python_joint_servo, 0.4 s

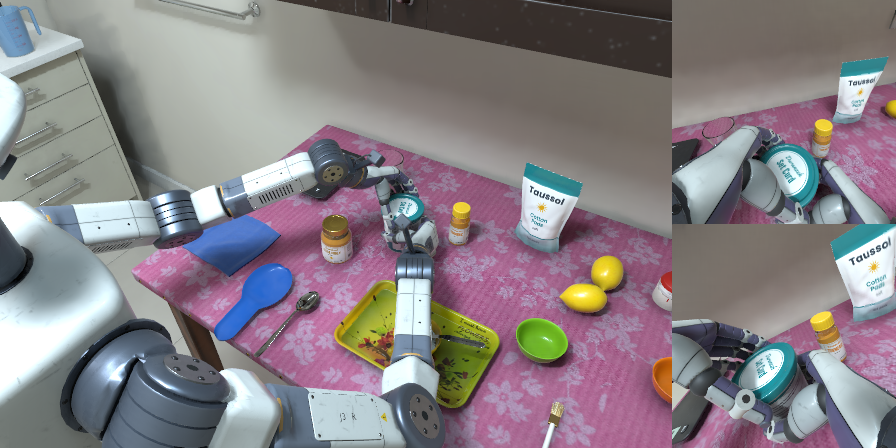R joints 41 25 -49 68 43 -16 77, 738 -85 49, 34 84 -42, 93 -38 0, 72, tips 15 6 125, 21 94 126, 4 92 125, -13 91 122, -28 92 108. L joints 58 -1 -46 56 29 -55 55, 738 -88 108, 6 -50 -86, -100 -7 -3, 90, tips 15 8 124, 21 -100 124, 4 -96 125, -12 -90 122, -27 -91 109. Torso joints 644. Base. Camera -6 -521 837, 57 48 -67, 60 -80 -7
right.servo_j([0.718, 0.439, -0.856, 1.194, 0.749, -0.271, 1.340])
right.gripper.move(0.072)
right.move_thumb(0.015, 0.006, 0.125)
right.move_index(0.021, 0.094, 0.126)
right.move_middle(0.004, 0.092, 0.125)
right.move_ring(-0.013, 0.091, 0.122)
right.move_little(-0.028, 0.092, 0.108)
left.servo_j([1.014, -0.022, -0.803, 0.980, 0.510, -0.952, 0.952])
left.gripper.move(0.090)
left.move_thumb(0.015, 0.008, 0.124)
left.move_index(0.021, -0.100, 0.124)
left.move_middle(0.004, -0.096, 0.125)
left.move_ring(-0.012, -0.090, 0.122)
left.move_little(-0.027, -0.091, 0.109)
torso.move(0.644)
base.move(0.000, 0.000, 0.000)

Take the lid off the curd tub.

right.servo_j([0.720, 0.439, -0.858, 1.193, 0.753, -0.273, 1.340])
right.gripper.move(0.058)
right.move_thumb(0.016, 0.034, 0.122)
right.move_index(0.021, 0.085, 0.127)
right.move_middle(0.004, 0.081, 0.124)
right.move_ring(-0.013, 0.088, 0.122)
left.servo_j([1.033, -0.017, -0.793, 1.016, 0.510, -0.992, 0.961])
left.gripper.move(0.042)
left.move_thumb(0.014, -0.024, 0.127)
left.move_index(0.021, -0.078, 0.126)
left.move_middle(0.004, -0.083, 0.124)
left.move_ring(-0.012, -0.087, 0.122)
